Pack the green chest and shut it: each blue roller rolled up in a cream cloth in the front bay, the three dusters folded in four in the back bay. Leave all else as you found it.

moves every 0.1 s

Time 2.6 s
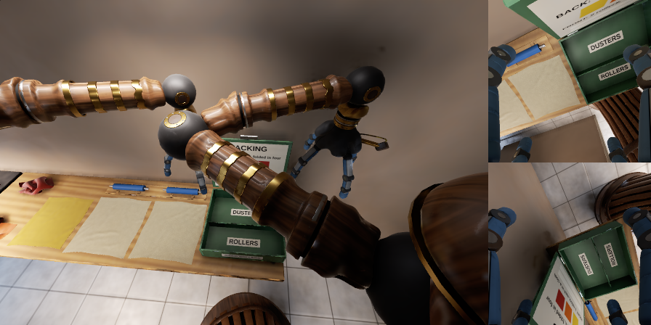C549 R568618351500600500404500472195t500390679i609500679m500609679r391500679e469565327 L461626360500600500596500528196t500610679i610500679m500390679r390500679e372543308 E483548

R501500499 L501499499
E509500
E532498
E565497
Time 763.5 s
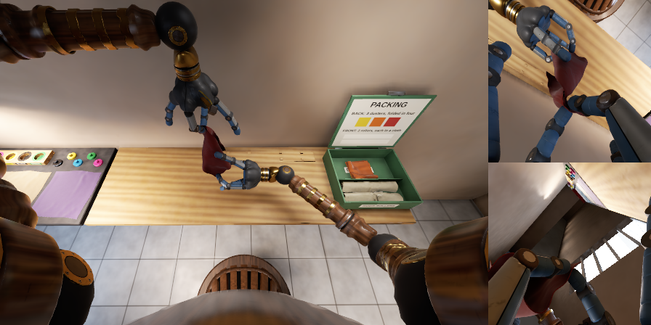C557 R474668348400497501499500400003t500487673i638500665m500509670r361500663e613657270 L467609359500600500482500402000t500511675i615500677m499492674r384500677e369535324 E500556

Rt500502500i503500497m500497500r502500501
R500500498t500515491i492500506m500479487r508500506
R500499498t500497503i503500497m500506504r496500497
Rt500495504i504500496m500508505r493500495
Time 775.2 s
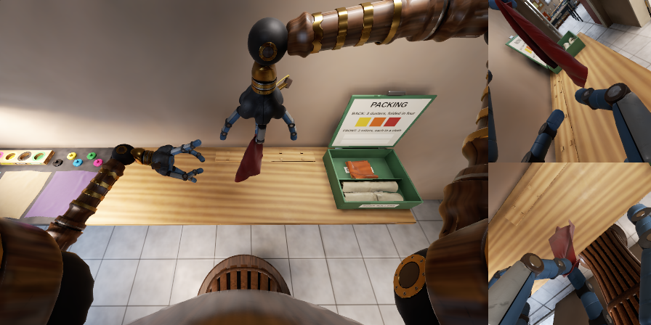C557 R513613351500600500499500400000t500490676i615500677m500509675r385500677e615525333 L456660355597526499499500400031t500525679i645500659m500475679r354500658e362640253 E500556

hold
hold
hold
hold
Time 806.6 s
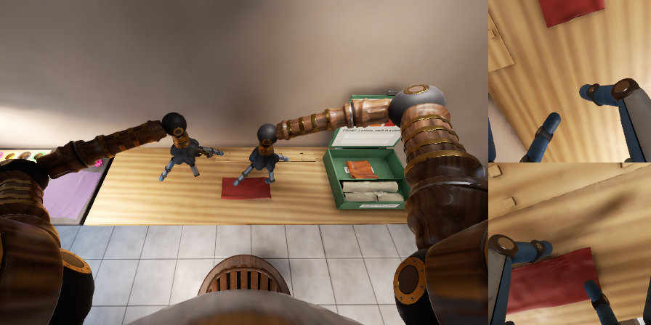C557 R524700368500600500549500413077t500452679i646500657m500548678r354500657e610577341 L441684366501600501547500412048t500534679i646500657m500466679r354500657e358602305 E500556

R494500493500489500500t500495500m500505500 L481490490500495501500m500499500
R494499494500489500500t500497500 L481490491499495500500t500501500m500498500e489498485
R493499494500489500500t500495500m500505500 L482490490499495500500t500501500m500499500e490499485
R493500494500489500500t500497500 L483490490500495500500t500502500m500498500e490497486
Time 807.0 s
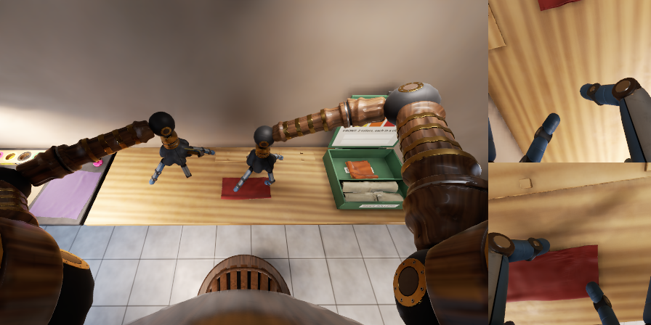C557 R520701366501600500563500422087t500447679i646500657m500553679r354500657e607576342 L432680362501600500554500416051t500535679i646500657m500465679r354500657e352601297 E500556

R493500493500489500500t500495500m500505500 L483490490500495500500m500499500e490496486
R494499494500490500500t500497500 L483490490500495500500m500498500e491495487
R493499494500490500500t500495500m500505500 L484491490500495501500t500501500m500499500e492496488
R493500493500489501500t500497500 L484491490500495501500t500501500m500498500
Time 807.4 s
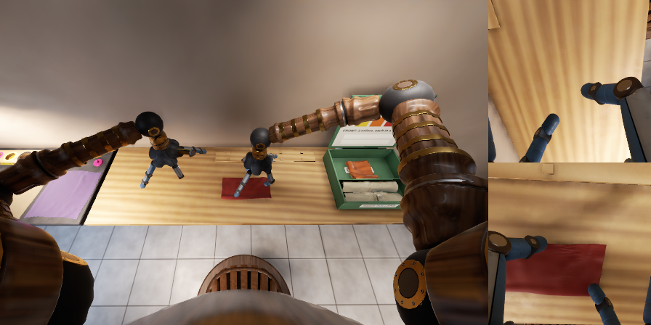C557 R517701363501600500575500434097t500442679i646500657m500558679r354500657e604575344 L425677359500600501560500420055t500537679i646500657m500463679r354500657e347599290 E500556

R493500494500489501500t500495500m500505500 L484491491500495500500t500501500m500499500
R493500494500490500500t500497500m500503500 L485491490499495500500t500502500m500498500
R493499494500490500500t500495500m500505500 L485491490499495500500
R493500494500489500500t500497500m500503500 L485492490500495500500t500502500m500498500
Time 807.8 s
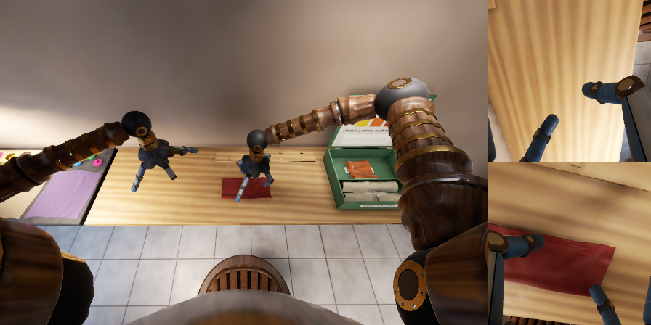C557 R514701361500600500585500447106t500437679i646500657m500562679r354500657e601575345 L418673355501600500566500425058t500539679i646500657m500461679r354500657e343597283 E500556

R494500494500489500500t500495500m500506500 L486492490500495500500
R495500494500489500500t500498500m500503500 L487492490500495501500t500502500m500498500e495499487
R495500494500490500500t500495500m500506500 L486492489500495501500t500502500m500498500
R494501494500491500500t500498500m500503500 L487492489500494500500t500503500m500497500
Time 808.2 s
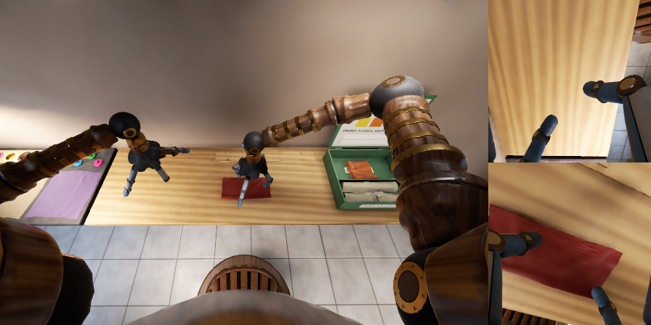C557 R511702359501600500592499461115t500432679i646500657m500567679r354500657e598574347 L411670351500600501572500430063t500541679i646500657m500459679r354500657e340596275 E500556

R494503494500491500500t500494500m500506500 L486492487500494500500
R494504494500491500500t500498500m500503500 L486492486499495500500t500502500m500497500
R494504494500490501500t500494500m500506500 L487492486499494500500t500502500
R494504494500490501500t500498500m500502500 L488492486500494500500t500503500m500497500
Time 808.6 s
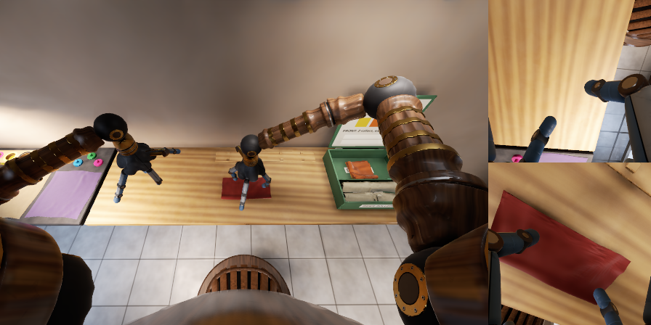C557 R508703357500600500597500475125t500428679i646500657m500572679r354500657e595575348 L405667345501600500578500437068t500544679i646500657m500456679r354500657e337594267 E500556

R494504494500491500500t500494500m500506500 L489493485500495500500t500503500m500497500
R495505495500491500500t500498500m500502500 L489493485500495500500e497499484
R496505495500491500500t500494500m500506500 L490494487500494501500t500503500m500497500e498502486
R496504496500491500500t500498500m500502500 L492495489500494501500
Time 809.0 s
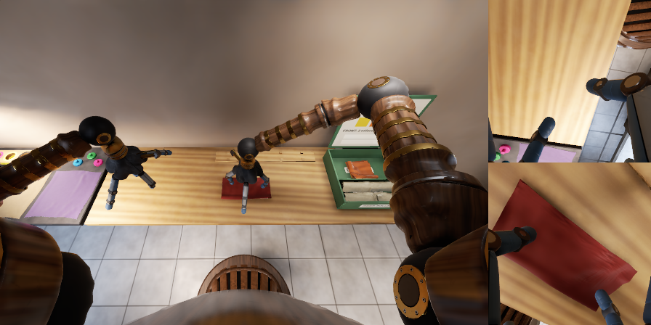C557 R505706355501600500599499489135t500423679i646500657m500577679r354500657e591576349 L400664340500600501583500444075t500547679i646500657m500453679r354500657e335593258 E500556

R497503497500491500500t500494500m500507500 L495496491499494500500t500503500m500497500
R499502497500491500500m500505500 L496497492499495500500
R500501498 L498498495500497500500
hold
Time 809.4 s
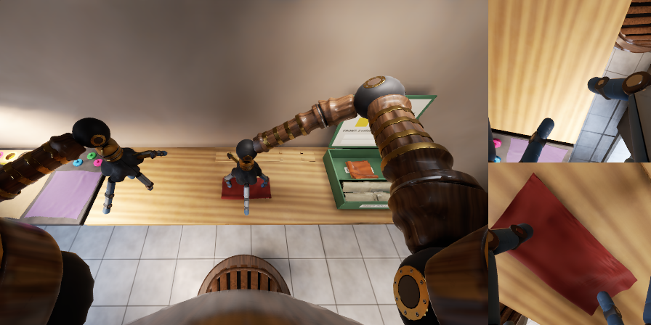C557 R505707355501600500600499499144t500418679i646500657m500582679r354500657e589576349 L398664337501600500586500449080t500550679i646500657m500451679r354500657e334593254 E500556

hold
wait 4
L502498499
hold
hold
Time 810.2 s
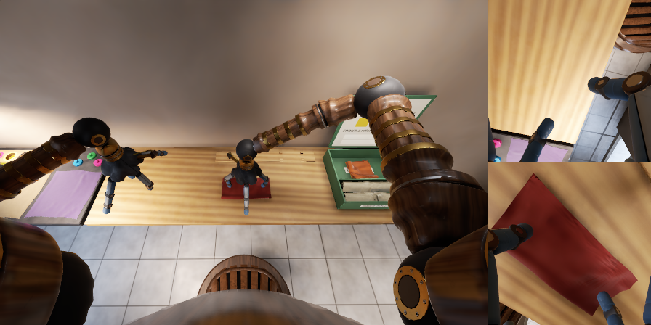C557 R504707355501600500600499499144t500418679i646500657m500582679r354500657e589576349 L398663337501600500586500449080t500550679i646500657m500451679r354500657e334593254 E500556

hold
R501502499
R501506499
R500508499
R500507499
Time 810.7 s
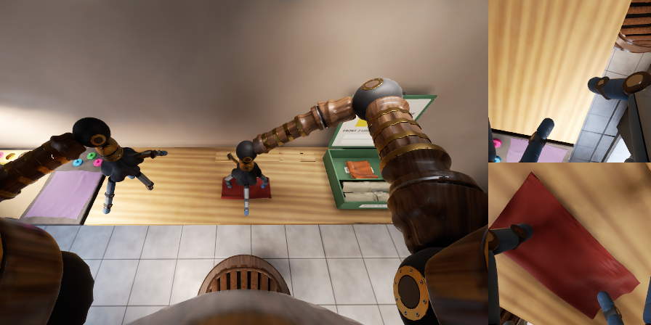C557 R504709355501600500600499499144t500418679i646500657m500582679r354500657e588577349 L398663337501600500586500449080t500550679i646500657m500451679r354500657e334593254 E500556

R501506499
R502504499
hold
hold
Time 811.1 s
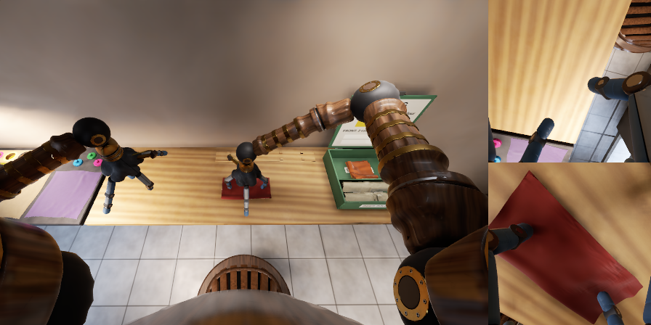C557 R504711355501600500600499499144t500418679i646500657m500582679r354500657e588579349 L398663337501600500586500449080t500550679i646500657m500451679r354500657e334593255 E500556

R501501498500505501500
R501501497500510501500
R501500496500512500500
R501500495500513500500m499500501
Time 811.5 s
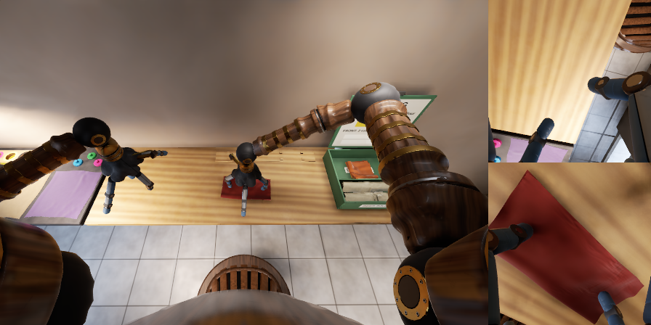C557 R505711354501600500599499487145t500418679i646500657m501583678r354500657e589580349 L398663337501600500586500449080t500550679i646500657m500451679r354500657e334593255 E500556

R501500494501513501500m499500501
R502500492501513501500t500500501
R502501491500513501500
R502501491500513501500
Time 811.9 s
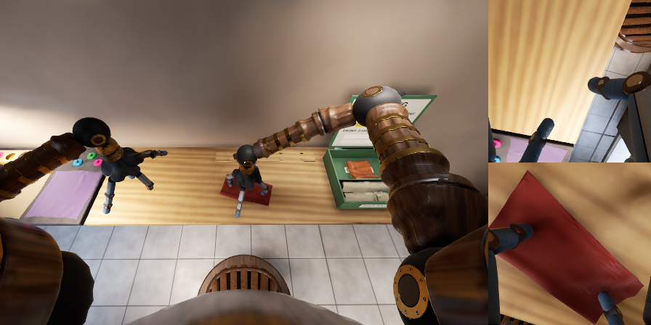C557 R505711352501600500595499468146t500418679i646500657m501583679r354500657e591582348 L398663337501600500586500449080t500550679i646500657m500451679r354500657e334593255 E500556

R502501491500513501500m498499500
R502501492500513501500t500500499
R502501492500513500500
R502501492500513500500m498499500
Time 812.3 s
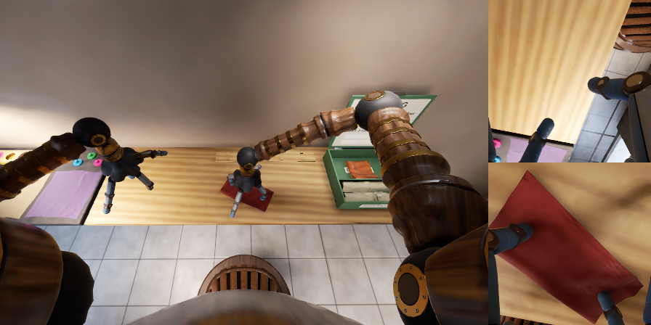C557 R505711349501600500587499451145t500417679i646500657m500582679r354500657e593585347 L398663337501600500586500449080t500550679i646500657m500451679r354500657e334593255 E500556

R502501492500514501500t500501500
R502500493500515501500m498500500
R502500493500515501500
R501501493501515501500
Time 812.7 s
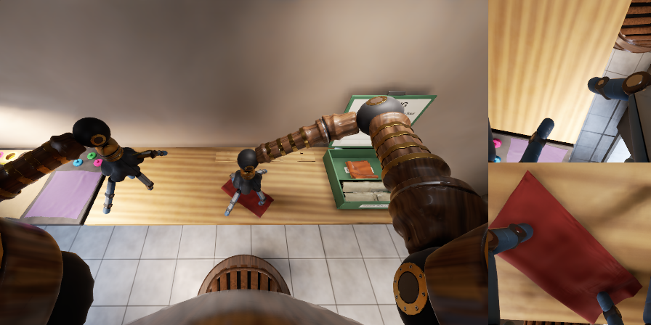C557 R506711346501600500574499433144t500418679i646500657m499582679r354500657e596588345 L398663337501600500586500449080t500550679i646500657m500451679r354500657e334593255 E500556

R501501493501515500500
R502501493500514500500
R502500493500514501500m499500501
R502500493501515501500
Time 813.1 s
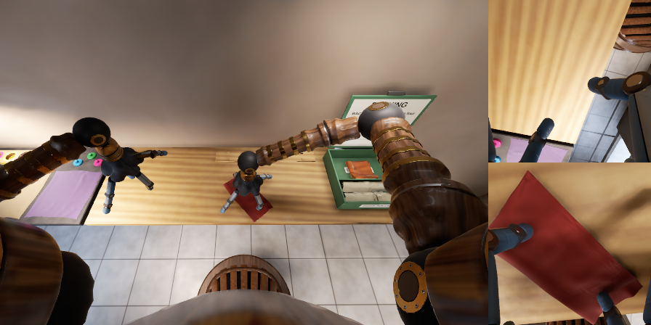C557 R506711344501600499558499419144t500418679i646500657m499582679r354500657e598591343 L398663337501600500586500449080t500550679i646500657m500451679r354500657e334593255 E500556

R502501493501515500500
R502501494500515500500
R501501494501514501500
R501501494501512501500
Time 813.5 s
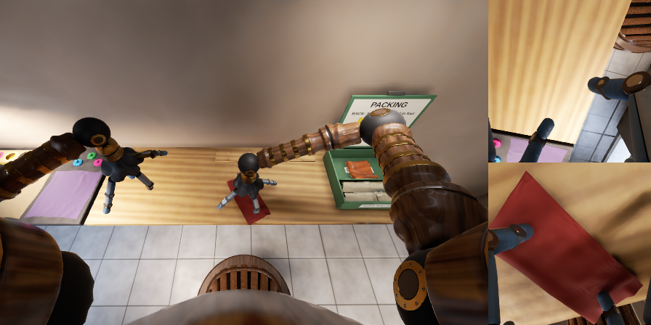C557 R506711341501600500539499408144t500418679i646500657m500582679r354500657e600595341 L398663337501600500586500449080t500550679i646500657m500451679r354500657e334593255 E500556

R502501493501511500500m498501500
R502501493501512500500
R501501494501512501500
R501501494501512501500
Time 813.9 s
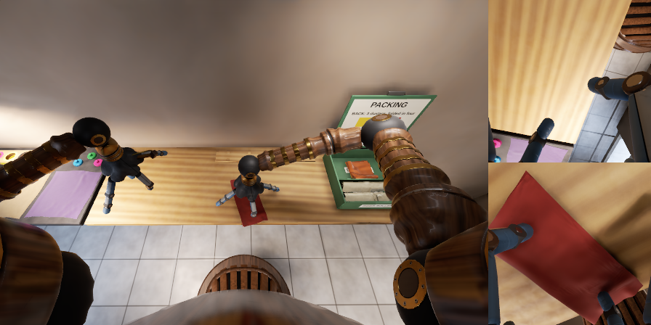C557 R507711339501600499523499403145t500418679i646500657m500583679r354500657e602599339 L398663337501600500586500449080t500550679i646500657m500451679r354500657e334593255 E500556

R502501494501512500500t500499500
R502501495501511500500
R501501496501511501500m499500500
R501501496501511500500
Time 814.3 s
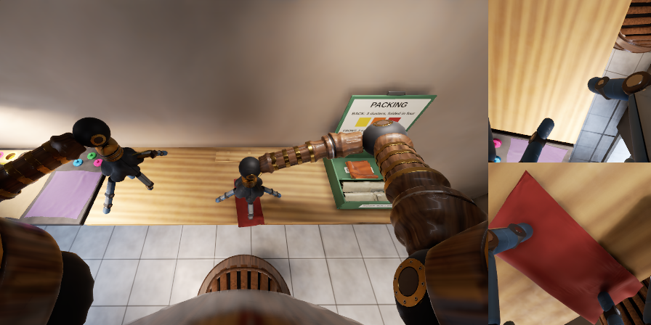C557 R507711337500600499506499400146t500417679i646500657m500583679r354500657e604602337 L398663338501600500586500449080t500550679i646500657m500451679r354500657e334593255 E500556

R501501497501507500500t500500501
hold
hold
Rt500501500
R501499499
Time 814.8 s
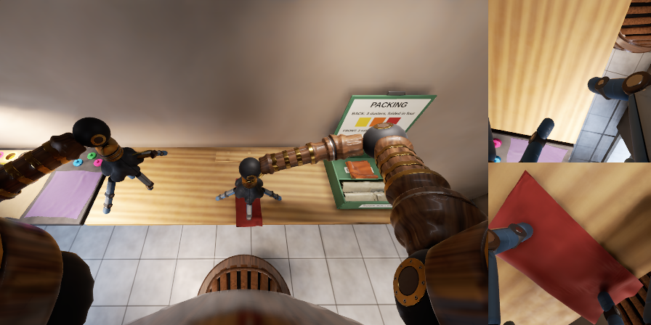C557 R507711337500600500500500400146t500417679i646500657m500583679r354500657e604603336 L398663338501600500586500449080t500550679i646500657m500451679r354500657e334593255 E500556

R501495499
R501492500
R501490500m501500500
R501492499m501498500
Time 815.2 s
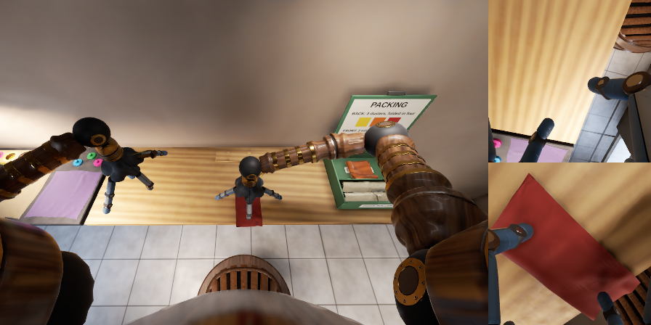C557 R507708337500600500500500400145t500418679i646500657m499583679r354500657e605602337 L398663337501600500586500449080t500550679i646500657m500451679r354500657e334593255 E500556

R500494498501500500500i498500502r502500501
R500496496502500500500t500501500i501500500r501500500
R501497495502500500500t500504500m500496500
R502498494502500500500m500495500r498500499
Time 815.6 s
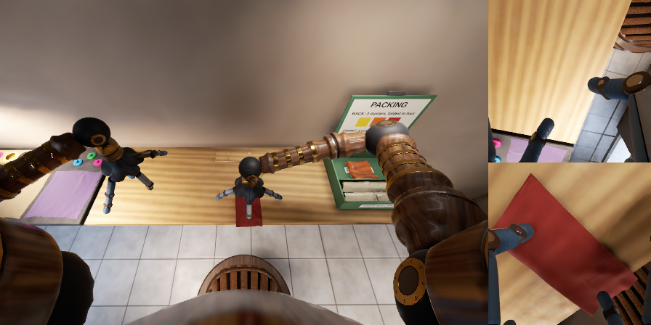C557 R507706336500600502500502400142t500419679i647500657m500581679r355500658e605601337 L398663337501600500586500449080t500550679i646500657m500451679r354500657e334593255 E500556

R501498493502500500500t500503500i499500500m500495500
R501498492502500500500t500502500m500495500
R501498491502500500500t500502500m500495500
R501498490502500500500t500507500m500495500
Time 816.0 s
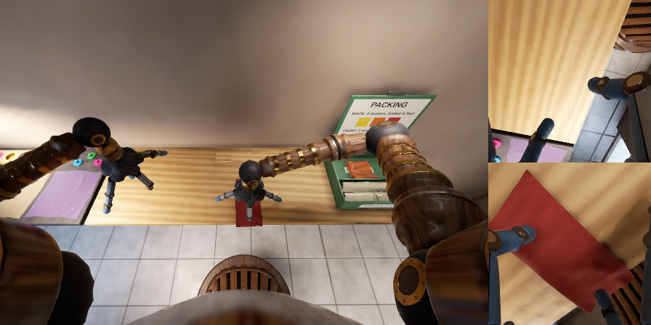C557 R507705333500600505500505400132t500423679i641500662m500574679r354500657e605602336 L398663337501600500586500449080t500550679i646500657m500451679r354500657e334593255 E500556

R501498489502500500500t500498500m500499500
R501498489t500499500i504500496m500497500r501500501
R501498489502500500500t500501500i506500495r501500500
R501498489t500510500m500495500
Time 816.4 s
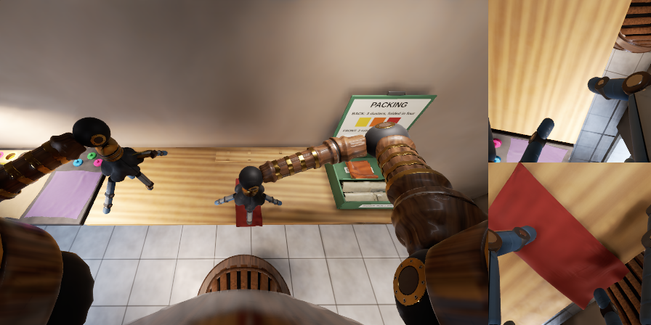C557 R507705329500600508499508400128t500424679i640500662m500571679r355500658e605603336 L398663338501600500586500449080t500550679i646500657m500451679r354500657e334593255 E500556

R501498488502500500500t500511500m500495500r499500499
R501499488502500500500t500511500m500495500
R501499488502500500500t500505500m500495500
R501499488t500505500m500495500
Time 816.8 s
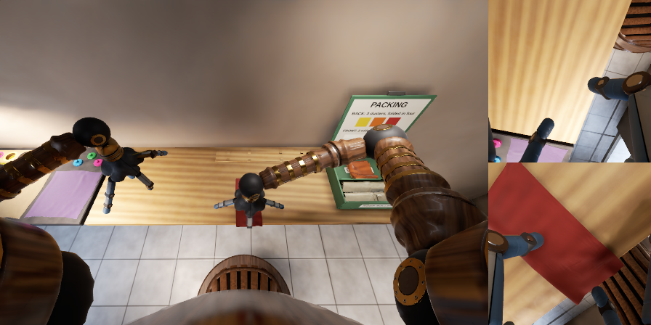C557 R507704324500599511499511401110t500437679i646500658m500566679r353500657e605604336 L398663338501600500586500449080t500550679i646500657m500451679r354500657e334593255 E500556

R501499489502500500500t500504500m500495500
R501499489502500500500t500506500m500495500
R500500489502500500500m500495500
R501501489502500500500t500505500m500495500
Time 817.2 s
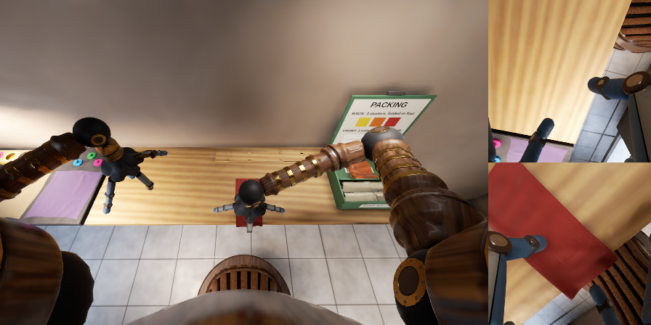C557 R507704320500599513499513401098t500442679i646500657m500560679r353500657e604606335 L398663338501600500586500449080t500550679i646500657m500451679r354500657e334593255 E500556

R501500490504500500500m500495500
R501501489505500500500t500505500m500495500
R501502488505500500500m500495500
R501503488505500500500t500505500m500495500
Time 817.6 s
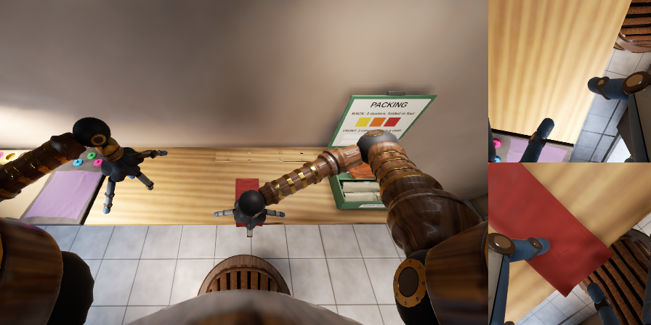C557 R507705316500598520499520402087t500448679i646500657m500554679r354500657e602609335 L398663338501600500586500449080t500550679i646500657m500451679r354500657e334593255 E500556

R501503489505500500500m500495500e491505501
R501504490505500500500t500505500m500495500
R501504491505500500500m500495500
R501504492505500500500t500503499i499500501m500498499r502500502
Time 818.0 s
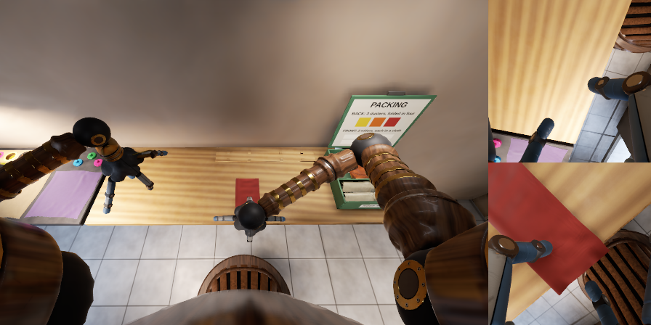C557 R507707312500596527499527404076t500453679i646500657m500549679r354500657e598612334 L398663338501600500586500449080t500550679i646500657m500451679r354500657e334593255 E500556

R501504494505500500500t500503500i499500500m500498500r501500500
R501505496504500500500t500501500
R500507498t500501500i499500500m500499500r501500501
R501508499t500503500i503500497m500498500r499500499
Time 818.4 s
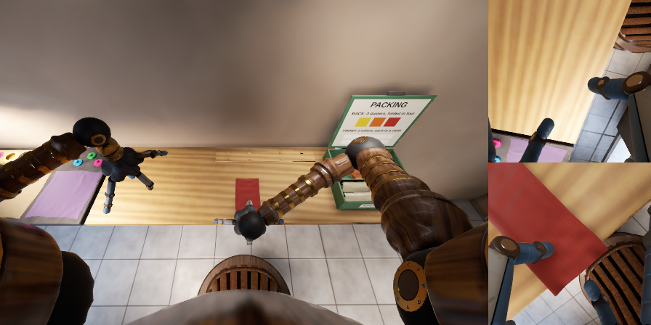C557 R507709311500595532499532405072t500455679i641500662m500547679r355500658e596615334 L398663338501600500586500449080t500550679i646500657m500451679r354500657e334593255 E500556

R501509499i505500495m500495500r499500500
R501508499t500504500
R501506499t500502500m500495500
R501503500t500502500i505500496m500499500r502500501
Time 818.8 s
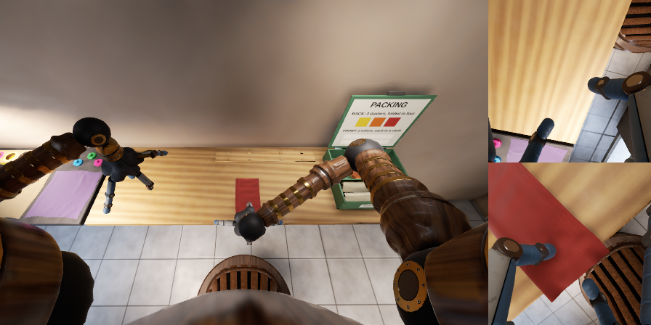C557 R507713311501595532499532405064t500459679i640500663m500542679r354500657e596617333 L398663338501600500586500449080t500550679i646500657m500451679r354500657e334593255 E500556

R501501502t500501500i506500495m500499500r501500500
R501500504t500499500i505500496m500499500r500500499
R501500507t500499500i503500497r498500499
R501499508
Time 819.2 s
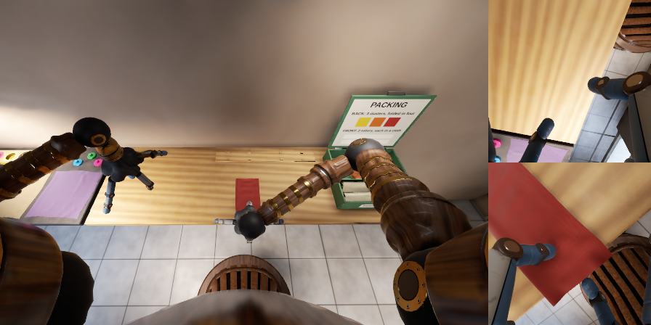C557 R507713313501595532499532405062t500459679i645500659m500541679r354500657e596616333 L398663338501600500586500449080t500550679i646500657m500451679r354500657e334593255 E500556

R501499509i501500499
R501500508
R501500506
R501499504499500500500
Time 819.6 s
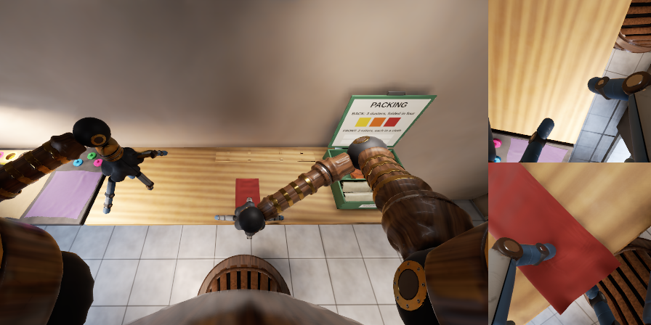C557 R507713316501595532499532405062t500459679i646500657m500541679r354500658e597614334 L398663338501600500586500449080t500550679i646500657m500451679r354500657e334593255 E500556

R501498502496500500500
R501498501494500500500
R500497501494500500500
R501496501494500500500
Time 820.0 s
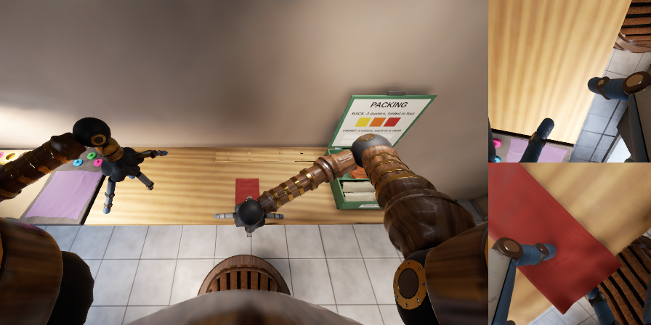C557 R507712317501597525499525403062t500459679i646500658m500541679r354500658e599612334 L398663338501600500586500449080t500550679i646500657m500451679r354500657e334593255 E500556

R501496501493500500500
R501497501494500501500e504491503
R501497501495500501500
R501497501495500500500
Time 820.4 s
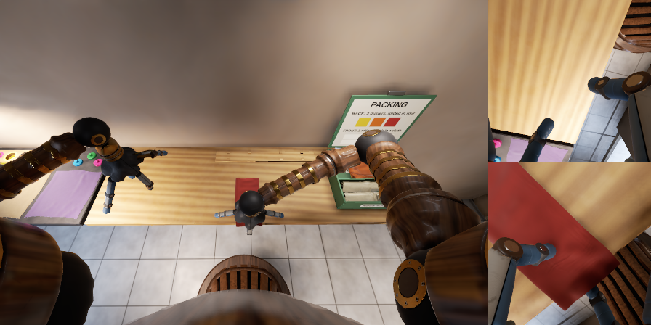C557 R507711318500599516499516401062t500459679i646500658m500541679r354500658e601609335 L398663338501600500586500449080t500550679i646500657m500451679r354500657e334593255 E500556

R500498501495500500500
R500498502495500500500
R501498502496500500500
R501498502496500500500
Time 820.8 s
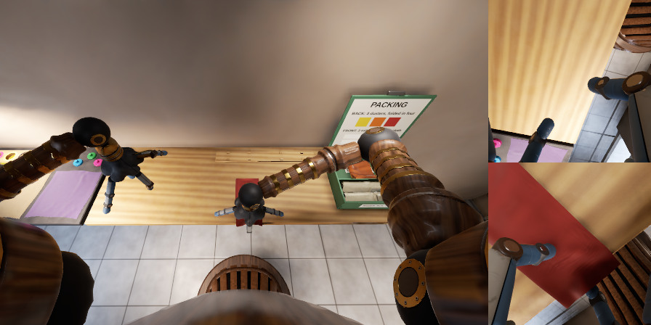C557 R507710318501600509499509400062t500459679i646500658m500541679r354500658e602607336 L398663338501600500586500449080t500550679i646500657m500451679r354500657e334593255 E500556

R501498502497500500500
R501498503498500501500
R501499504498500501500
R501499504498500500500
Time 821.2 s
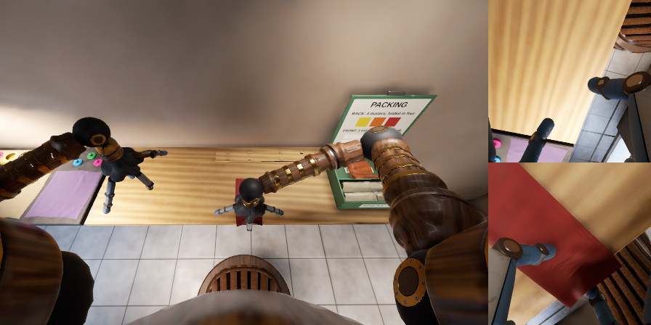C557 R507710320500600505499505400062t500459679i646500658m500541679r354500658e604605336 L398663338501600500586500449080t500550679i646500657m500451679r354500657e334593255 E500556

R501499503498500500500
R501499501498500500500
R501499500
hold
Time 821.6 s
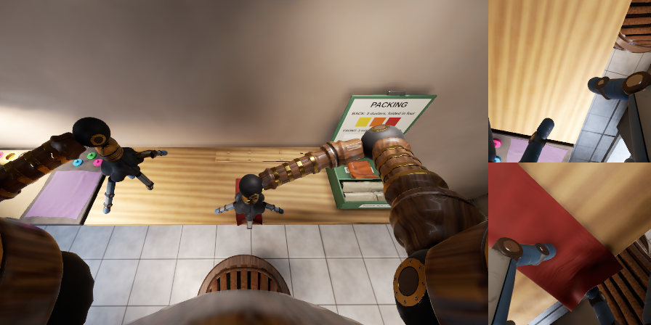C557 R507710321500600502499502400062t500459679i646500658m500541679r354500658e604605336 L398663338501600500586500449080t500550679i646500657m500451679r354500657e334593255 E500556

hold
hold
hold
R501500498
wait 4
Rt500502499m500498499
R501500498t500508497i496500504m500490496r502500502
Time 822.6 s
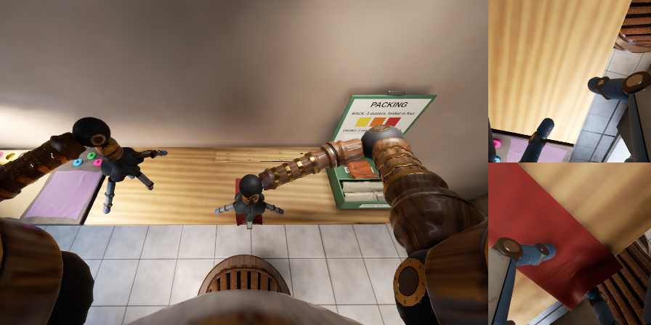C557 R507710321500600502499502400062t500459679i646500658m500541679r354500658e604605336 L398663338501600500586500449080t500550679i646500657m500451679r354500657e334593255 E500556

R501500497t500505500i500500499m500496500r500500499
R501499497i501500499
R501499497t500501501i502500498m500500502
Rt500504501m500497501
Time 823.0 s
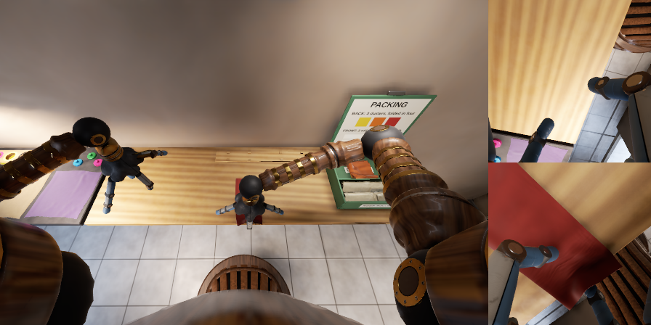C557 R507710320500600502499502400052t500464679i646500657m500536678r359500662e604605336 L398663338501600500586500449080t500550679i646500657m500451679r354500657e334593255 E500556

R501499497t500504500m500496500
R501499497t500504500m500495500
R501500497t500505500m500495500
R501500497t500505500m500495500
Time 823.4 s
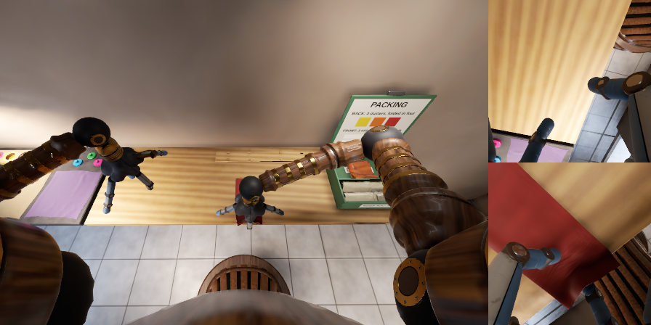C557 R507710319500600502499502400042t500470679i646500657m500531679r360500662e604605336 L398663338501600500586500449080t500550679i646500657m500451679r354500657e334593255 E500556

R501499497t500505500m500495500
R501499497t500505500m500495500
R501499497t500504500m500495500
R501499497t500505500m500495500
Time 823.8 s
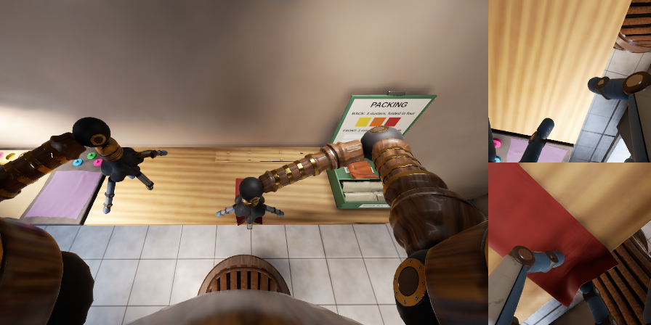C557 R507710318500600502499502400030t500476679i646500657m500526679r360500662e604606336 L398663338501600500586500449080t500550679i646500657m500451679r354500657e334593255 E500556

R501500497t500504500m500495500
R501500497t500504498i498500501m500494497r495500496
R501499497t500510495i493500506m500485492r498500499
R501499497t500504500i501500500m500496500r495500495
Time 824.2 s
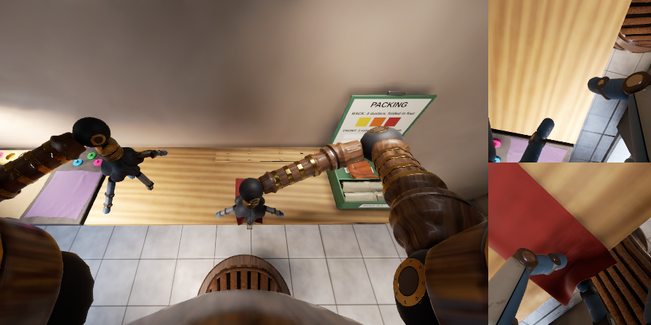C557 R507710317500600502499502400015t500482677i644500659m500518676r358500661e604606335 L398663338501600500586500449080t500550679i646500657m500451679r354500657e334593255 E500556

Rt500501502m500500503
R501500498t500499503m500503504
Rt500503501m500498501
R501499498m500495500
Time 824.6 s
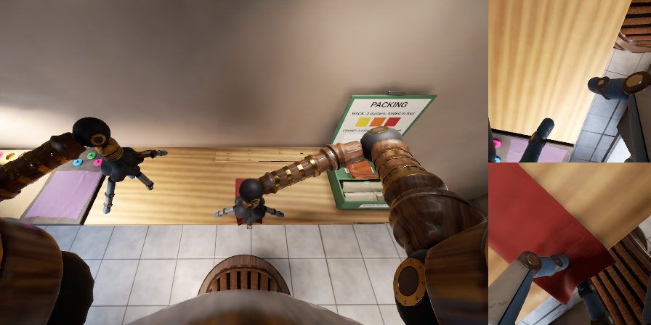C557 R507710317500600502499502400012t500485679i646500658m500517679r355500658e604606335 L398663338501600500586500449080t500550679i646500657m500451679r354500657e334593255 E500556

R501499498t500504498i499500501m500493497r501500501
Rt500501500i500500499m500498500r499500500
Rt500503498i499500501m500496497r501500501
Rt500509495i495500504m500488493r505500505
